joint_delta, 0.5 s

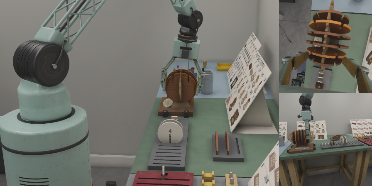R joints 38 45 102 10 38 -45, 652 -433 101, 0 13 -99, -1 -99 -13, 143. Torso joints 230. Base. Camera -1321 -517 700, 95 13 -29, 13 -99 -3

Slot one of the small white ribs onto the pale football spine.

R504460483488557511500 B500500500
